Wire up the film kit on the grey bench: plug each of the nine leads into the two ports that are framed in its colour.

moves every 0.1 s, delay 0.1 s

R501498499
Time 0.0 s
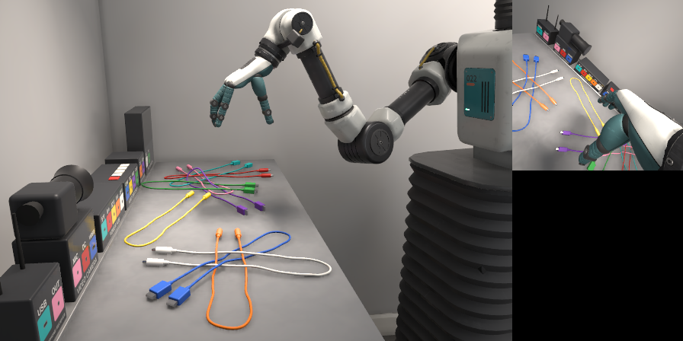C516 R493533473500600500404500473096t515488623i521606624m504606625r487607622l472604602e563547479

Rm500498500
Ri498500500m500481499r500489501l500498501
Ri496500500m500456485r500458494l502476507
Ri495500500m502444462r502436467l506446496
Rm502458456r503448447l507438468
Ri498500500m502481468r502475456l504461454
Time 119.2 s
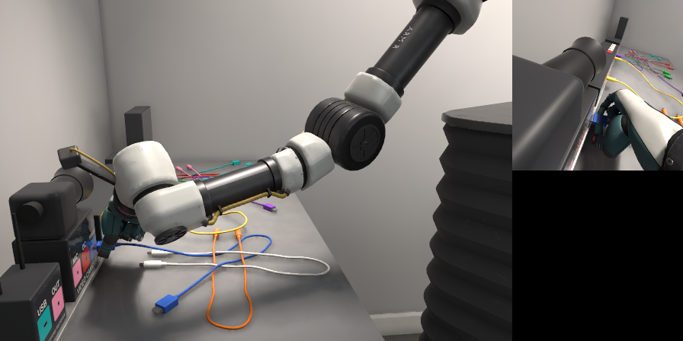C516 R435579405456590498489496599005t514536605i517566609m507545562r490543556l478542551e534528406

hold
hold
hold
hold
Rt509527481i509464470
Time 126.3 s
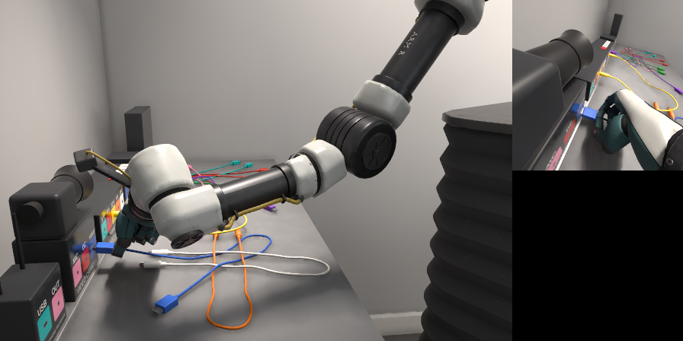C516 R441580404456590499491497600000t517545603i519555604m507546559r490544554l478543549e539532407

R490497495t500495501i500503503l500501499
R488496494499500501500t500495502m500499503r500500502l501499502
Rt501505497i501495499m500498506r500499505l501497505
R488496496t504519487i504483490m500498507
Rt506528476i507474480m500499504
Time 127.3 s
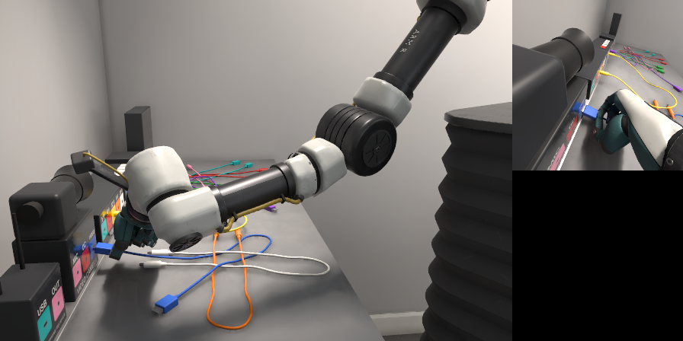C516 R441580403456590499492497600000t518546604i519555605m507545563r490543557l478542551e538531405

hold
hold
Rt506526476i507473479
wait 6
R486496501
R485495501500498500500
R484495501
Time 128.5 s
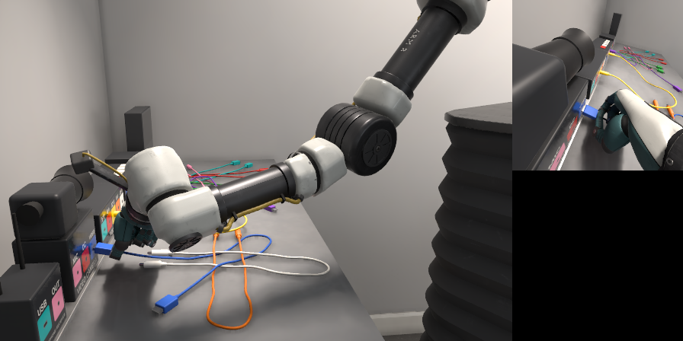C516 R441580403457590499492497600000t518546604i519556605m507545563r489543556l478542551e538530405

R482495501500498501500
hold
hold
hold
hold
hold
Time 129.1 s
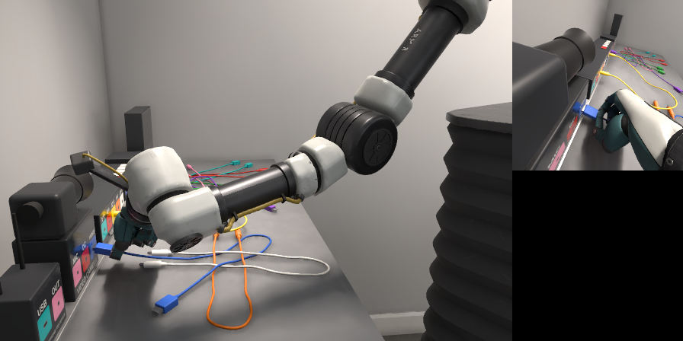C516 R441580403456590499492497600000t518546604i519556605m507545563r489543556l478542551e538530405

hold
hold
hold
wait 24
R484493501
R486492502
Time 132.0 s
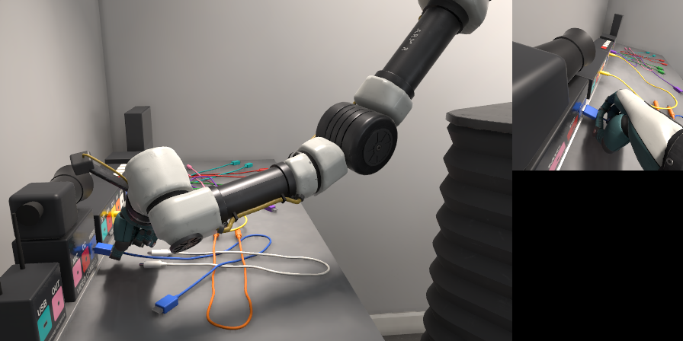C516 R441580403456590499491497600000t517546604i519556605m507545563r489543556l478542551e538530405

R486492502
R487495502
R488497501499499500500
R487497501
R486497501
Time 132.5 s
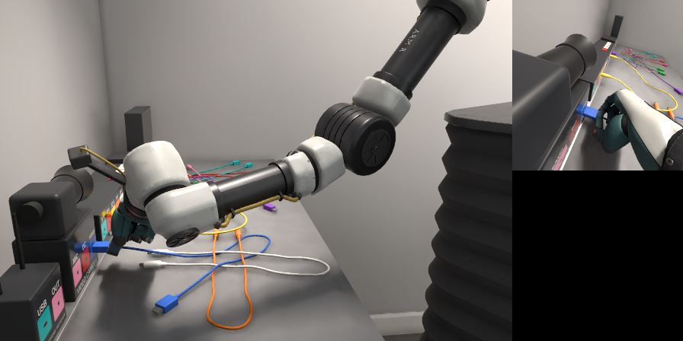C516 R440578403456590499491497600000t517546604i519556605m507545563r489543556l478542551e538530406

hold
hold
hold
R493498500t506522480i506475482m500500501r500499500
R499499500500500500500t503510493i503487493m500499505r500500502l500500502
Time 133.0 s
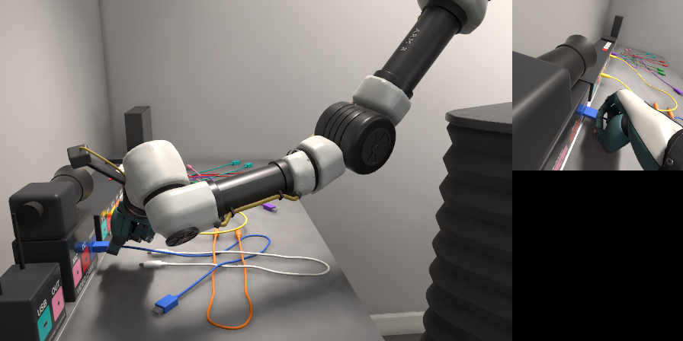C516 R440578403456590498491497600000t517546604i519556605m507545563r489543556l478542551e538531406

R500500500t500490501i499504501m499499506r500499505l501499504
R500500499t500482502i498512502m499499506r500498508l501498505
R500497499m500500503r500498504
R501494499t500492502i498509504m500500502r500500503
R503489501t500493500i498514503m500500502r500500502l500500502
